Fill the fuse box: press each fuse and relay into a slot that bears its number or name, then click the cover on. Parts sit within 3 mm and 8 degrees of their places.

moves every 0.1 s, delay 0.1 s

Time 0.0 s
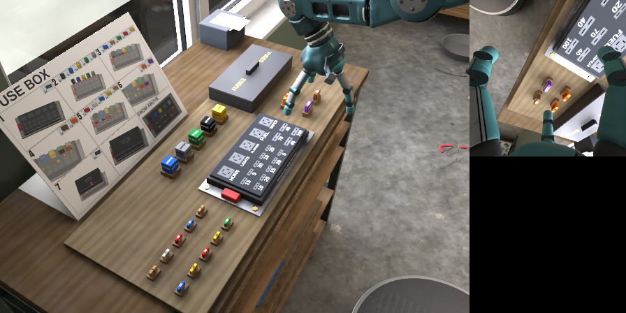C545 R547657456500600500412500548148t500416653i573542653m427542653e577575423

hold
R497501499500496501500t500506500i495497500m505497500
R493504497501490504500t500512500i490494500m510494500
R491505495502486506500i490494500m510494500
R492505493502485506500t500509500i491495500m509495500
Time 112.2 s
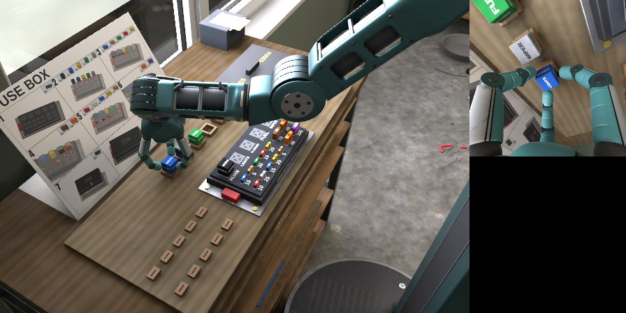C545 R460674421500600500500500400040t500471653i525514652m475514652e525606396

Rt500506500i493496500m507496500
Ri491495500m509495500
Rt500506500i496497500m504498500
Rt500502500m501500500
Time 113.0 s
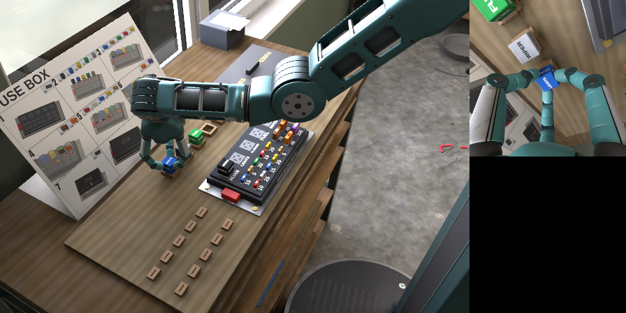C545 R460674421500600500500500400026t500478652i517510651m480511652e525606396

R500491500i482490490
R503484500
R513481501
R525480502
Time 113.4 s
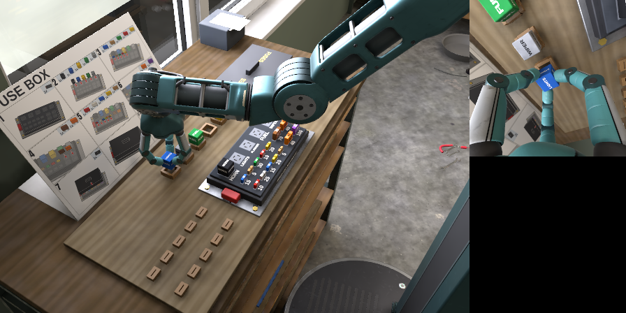C545 R462668421499600500500500400026t500478652i516509651m481511652e528609396

R538482503501500501500t500518491i481489489m523486486
R546485503t500521490i478488487m526484484
R551489503501501501500t500523488i475486484m528483481
R551492504501501502500t500524487i474486483m530482480
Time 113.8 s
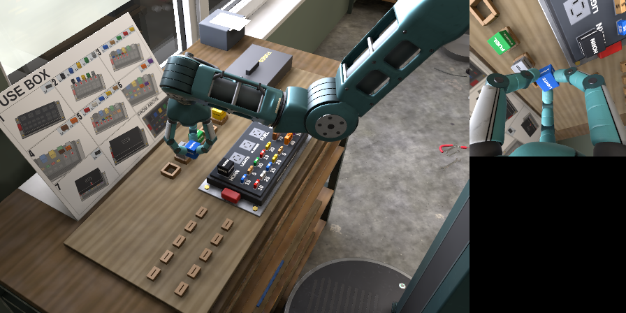C545 R477662422497600501500501400025t500478652i516509651m481511652e540617395

R550499504m529482480
R546505504501500501500m529482480
R533511503
R518513501501500500500t500521489i477488486m527484483
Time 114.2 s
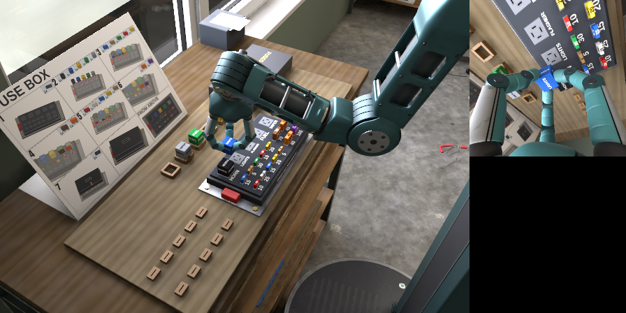C545 R497662424494600502499502400025t500478652i516509651m481511652e560625394

R506509500t500517493i483491491m521486488
R501504500t500517492i483491491m521486487
Ri483491491m521486487
Ri483491491m521486488
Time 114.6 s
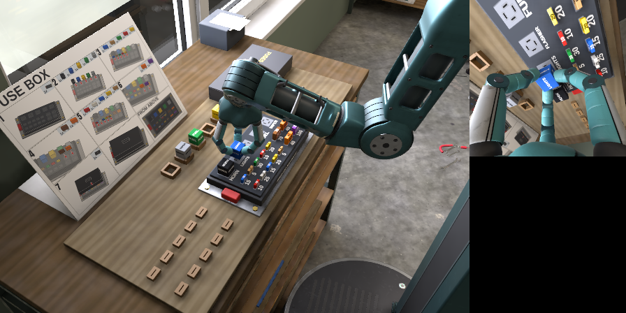C545 R499666424495600503499503400025t500478652i516509651m481511652e565626393

Ri482491491m521486488
R499501501500501499500i482491491m521486488
R499502502499501499500i482491491m521486488
R499504502i482491490m521486487
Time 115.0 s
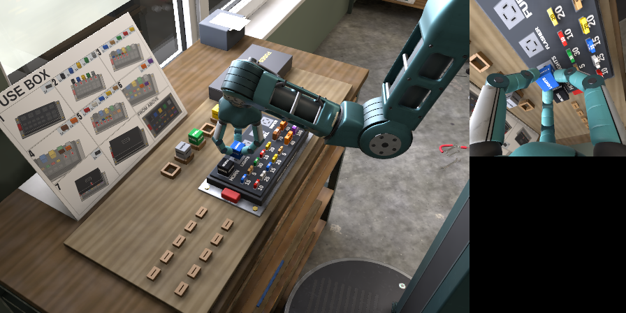C545 R499666424495600503498503400025t500478652i516509651m481511652e565626393

R500505501i482491490m521486487
R500506500i482491490m521486487
R500507500i483491491m521486487
R500508500t500520490i480490489m524484485
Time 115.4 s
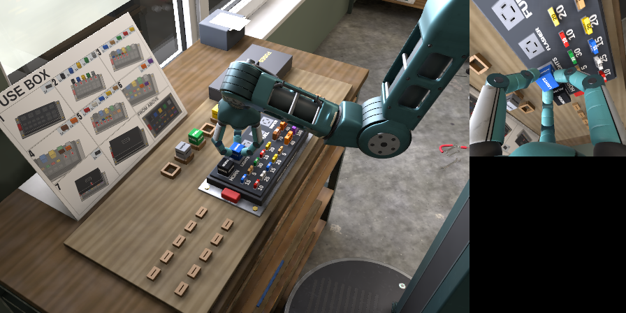C545 R499667425495600502498502400025t500478652i516509651m481511652e564626393

R500510500t500522488i477488486m527483482
R500511500t499524487i475487484m529481480
R500512500i475487485m529481480
R500511500i476487485m529481480
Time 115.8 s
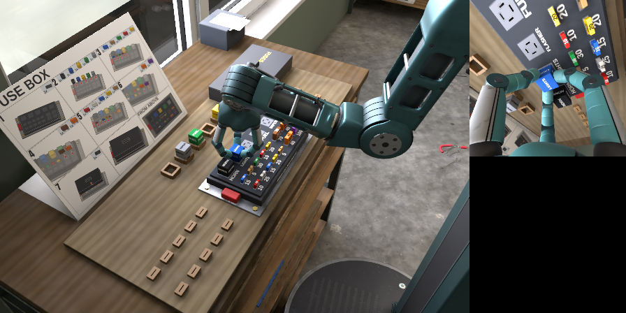C545 R499669425495600502498502400025t500478652i516509650m481511652e565626393

Ri474485483m529483481
hold
hold
R500504500t500512495i486492493m516491492
R500501500t500499500i499500500m501500500
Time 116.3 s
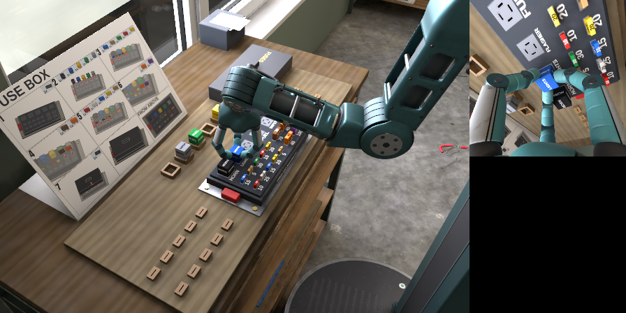C545 R499670425495600503498503400024t500478652i516509650m481511652e565626393

R500501500i501500500m499500500
R500499501t500499500i501501500m499501500
R500492503t500499500i501501500m499501500
R498484508t500501500i499500500m501499500
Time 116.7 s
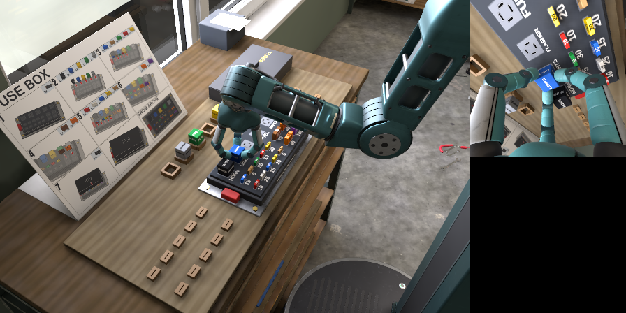C545 R499669425496600502498502400030t500476652i518510651m478513652e564626393

R494480522500500499500t500497499i503501499m498501499
R490481537i503502499
R487487546499500499500t500496500i506503501m497502500
R487492549499499499500i505503502
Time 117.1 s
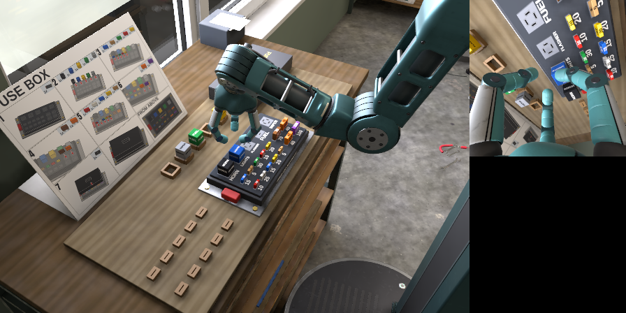C545 R496661436496600502498502400034t500473651i520512650m477514652e556623399

R487498549t500498501i504502502
R487503549500500499500
R488510548500500499500
R489516544
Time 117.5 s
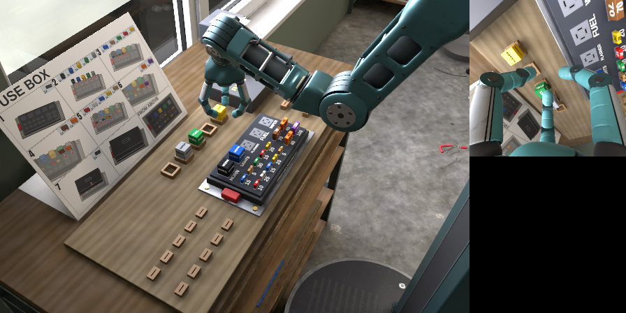C545 R491661457499600500499500400040t500471652i524514652m475514652e547618409

R491523532500500499500
R494527519
R498523507
R500516501
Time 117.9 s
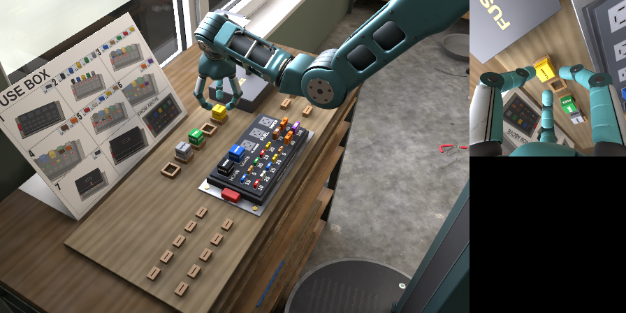C545 R488671469500600499499499400040t500471652i525514652m475514652e542614415

R500508499
R500503499
hold
hold
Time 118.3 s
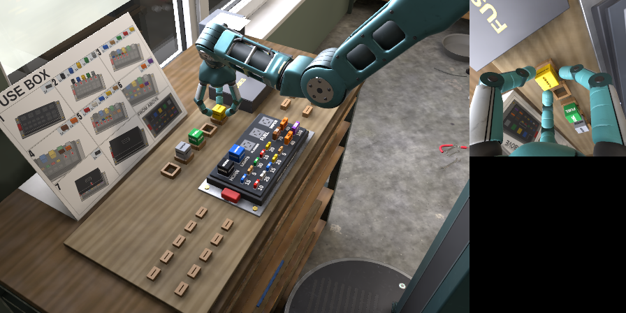C545 R488674469500600500499500400040t500471652i525514652m475514652e543614415

Rt500502500i498499500m502499500
Rt500508500i493496500m506496500
Rt500502499i497498499m502499499
Rt500509497i487493495m512493495
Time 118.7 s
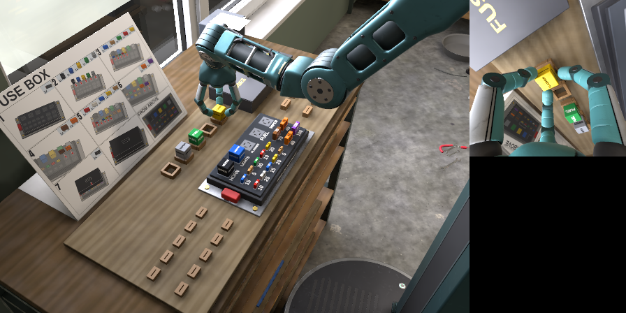C545 R488674469500600500499500400033t500475652i521512652m478513652e543614415

Rt500499500i497499500m499500500
Rt500498501i498499501m498501501
Rt500506498i494496497m508495497
Rt500516493i482490489m520488489
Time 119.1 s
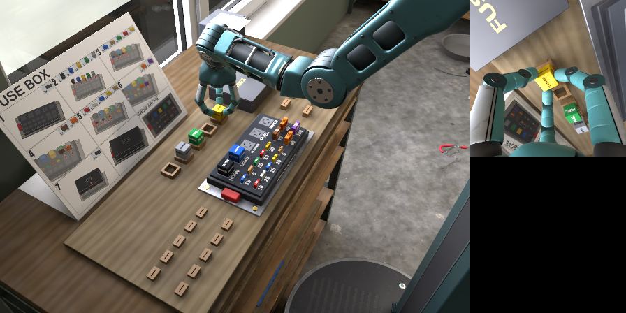C545 R488674469500600500499500400029t500475652i517510652m479512652e543614415

R500499500t500514494i485491491m518490491
R500493500t500514494i485492492m517490491
R501485499t500515493i485491491m518490490
R505481491
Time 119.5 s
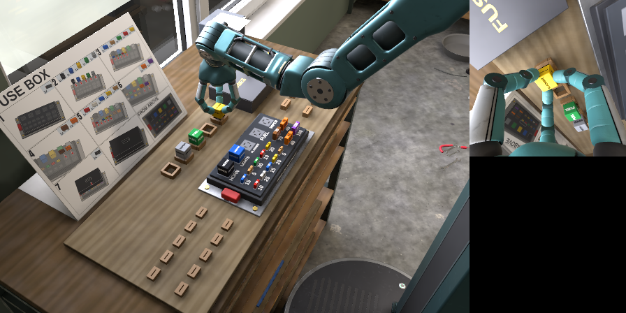C545 R488672469500600500499500400025t500477651i515509650m481511651e543614415

R510482480
R517485469501500501500t500516493i484491491m520489489
R521487462t500518492i481489489m522487487
R523491457501500502500t500520490i479488486m525485485
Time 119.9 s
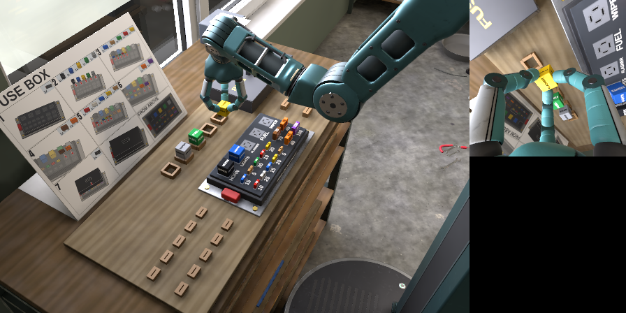C545 R493665459498600501499501400024t500477651i515509650m481511651e548618410

R523495456501500502500t500521489i478487485m526485483
R523499458501500502500
R521502462
R515507472500500501500
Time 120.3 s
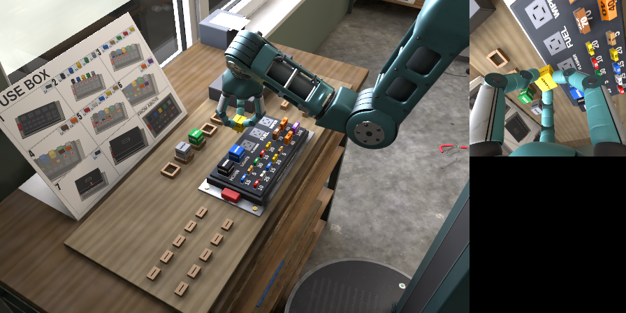C545 R502663441495600503499503400024t500477651i514508650m481511651e561625398

R509510483
R504507493t500519491i481489488m523486486
R501503498t500514494i487492493m518489491
hold
